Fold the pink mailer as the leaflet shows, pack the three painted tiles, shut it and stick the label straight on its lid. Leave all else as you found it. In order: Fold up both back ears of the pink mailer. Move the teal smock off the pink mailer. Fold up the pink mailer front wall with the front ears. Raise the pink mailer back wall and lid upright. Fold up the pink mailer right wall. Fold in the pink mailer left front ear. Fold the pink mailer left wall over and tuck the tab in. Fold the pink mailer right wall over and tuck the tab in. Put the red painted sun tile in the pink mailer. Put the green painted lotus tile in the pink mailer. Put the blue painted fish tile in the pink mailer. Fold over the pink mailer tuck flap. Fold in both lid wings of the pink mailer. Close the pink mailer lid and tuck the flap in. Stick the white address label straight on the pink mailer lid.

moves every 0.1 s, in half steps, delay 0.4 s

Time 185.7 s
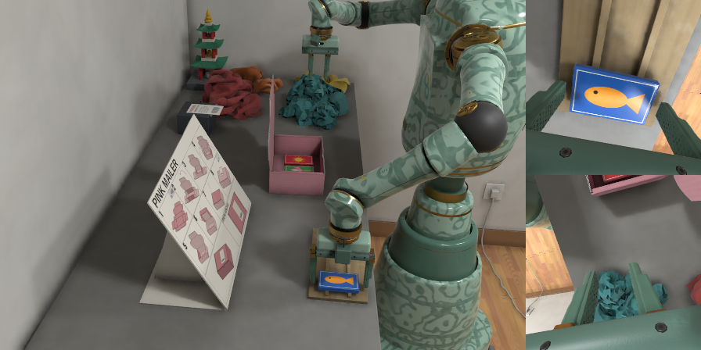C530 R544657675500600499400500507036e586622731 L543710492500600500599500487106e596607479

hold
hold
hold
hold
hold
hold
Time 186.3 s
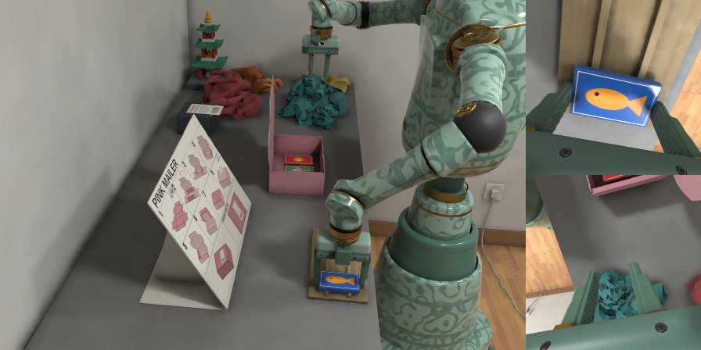C530 R544657675500600499400500507036e586622731 L543710492500600500599500487089e596607479

hold
L502452499
L502406499
L503388501
L500392508500498500500
L495406533
L492428561
L489460587499498498500
L486488605
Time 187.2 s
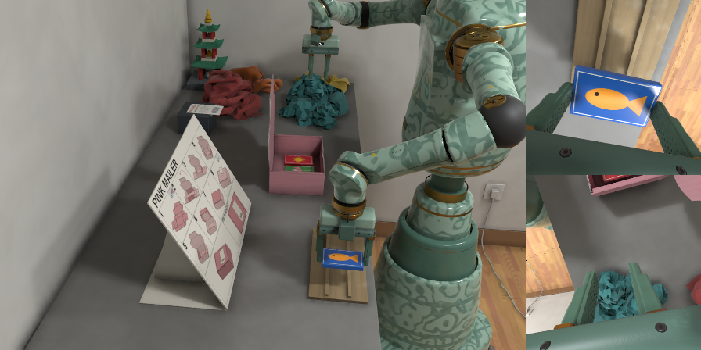C530 R544657675500600499400500507036e586622731 L543688492499600500599501487089e607602476

L486502611
L488506610501498502500
L488506610e425506527
L488506610
L487506609502498499500
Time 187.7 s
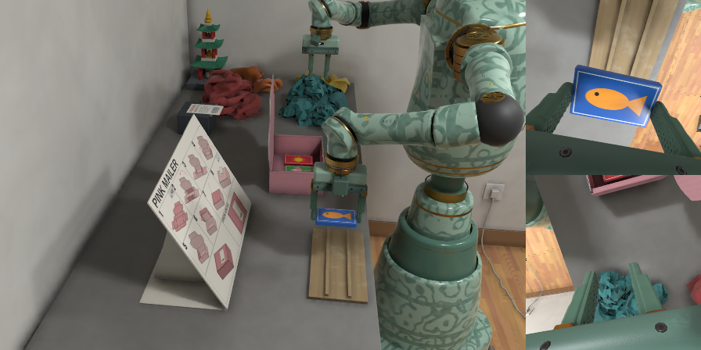C530 R544657675500600499400500507036e586622731 L540679516500600499599500489089e598603478

L489506608
L489506608
L489506608
L487506609501498502500
L488506610
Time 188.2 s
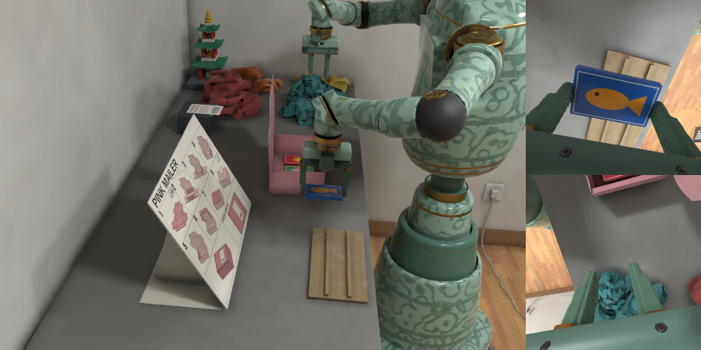C530 R544657675500600499400500507036e586622731 L537682546500600500600500491089e576606488

L488506610
L489506608502498499500e442504591
L489506608
L489504602501498502500
L494502562
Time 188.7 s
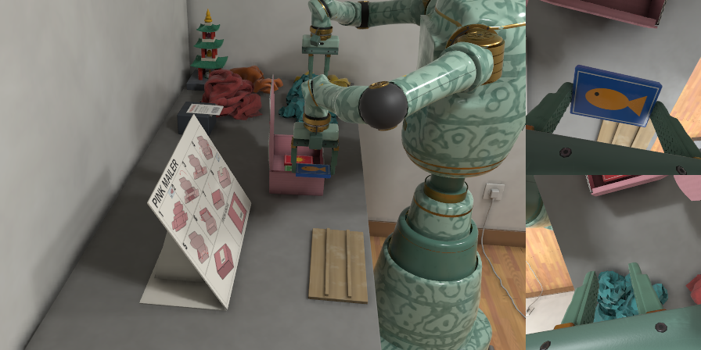C530 R544657675500600499400500507036e586622731 L533684576500600499600500492089e555609510

L498498520
hold
hold
hold
hold
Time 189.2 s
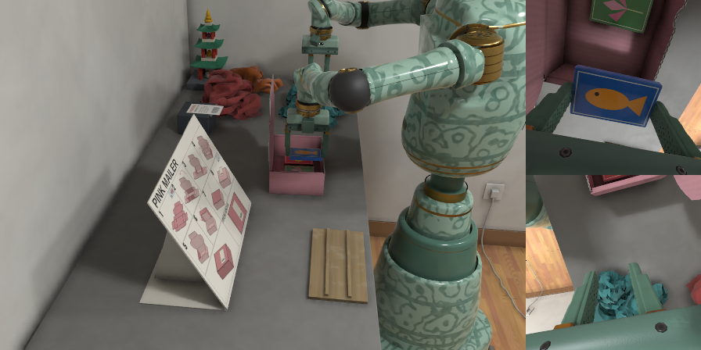C530 R544657675500600499400500507036e586622731 L531685596500600499600500493089e546610528

L492520528
L482546551
L486566542
L494578521
L499582504
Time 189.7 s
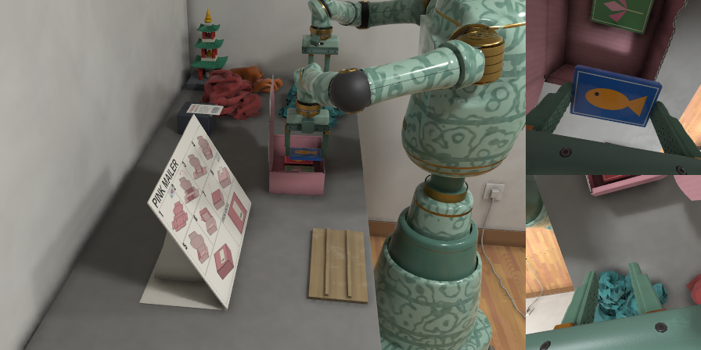C530 R544657675500600499400500507036e586622731 L530687598500600500600500493089e545611530

L501576497
L499556498
L500536500
L502524499
L501520497
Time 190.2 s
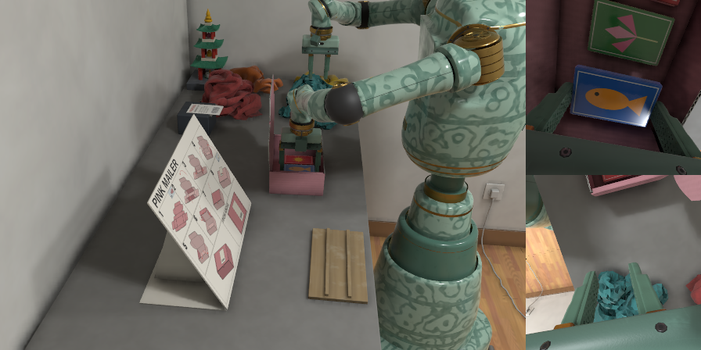C530 R544657675500600499400500507036e586622731 L528707604500600500600500493089e546625539

L501512497
L499508498500498500510
L499508498500498500509
hold
L501508497
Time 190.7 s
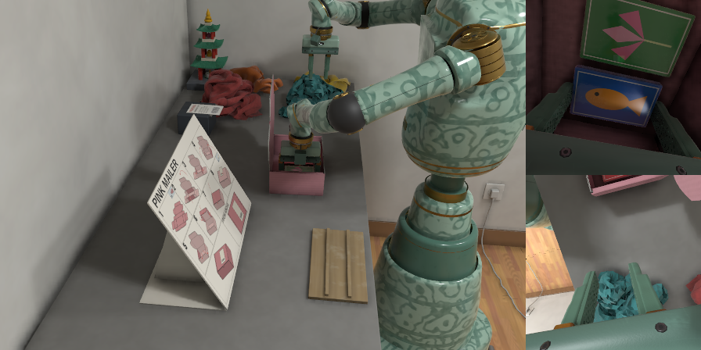C530 R544657675500600499400500507036e586622731 L528713604500600500600500493089e548629541

hold
hold
hold
hold
R498514486493498504464 L500456500
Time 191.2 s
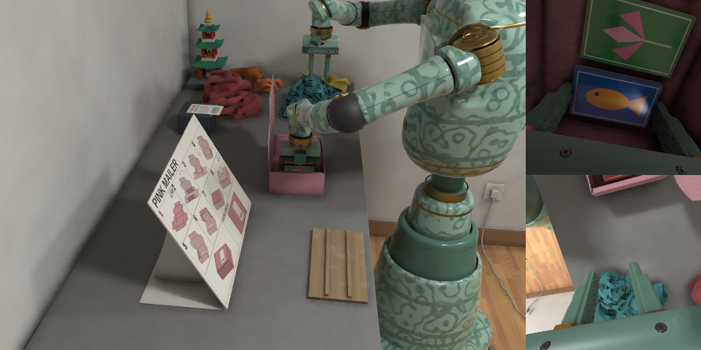C530 R544657675500600499400500507036e586622731 L528714604500600500600500494098e548629541

R498530473487498506500 L502408499
R501534468483500505500 L508388491
R500534466481500506500 L512390484500500500460
R498534467481498508500 L515390481500500500460
R497534470483498507500 L515392481498500501460
R499534469483500505500e526554482 L512390490499500504460
